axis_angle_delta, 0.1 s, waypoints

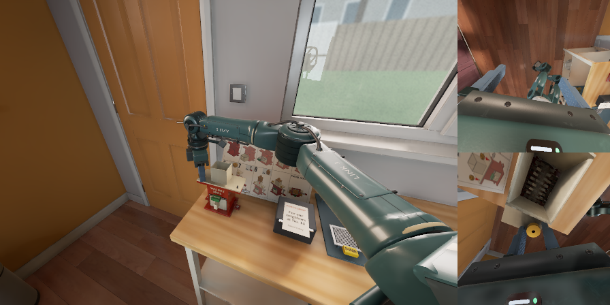R 591 -108 144, 0 0 -100, -100 9 0, 32. L 268 469 427, 0 0 -100, 50 -87 0, 110. Base. Head -21 29. Camera 114 -33 499, 82 -32 -48, -36 -93 0

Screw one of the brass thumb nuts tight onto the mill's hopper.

right position: 0.0 0.0 0.0; rotation: -0.01 0.01 1.00 39.7
left position: 0.0 0.0 0.0; rotation: -0.67 0.66 -0.35 0.4
head: 0.3 -0.1
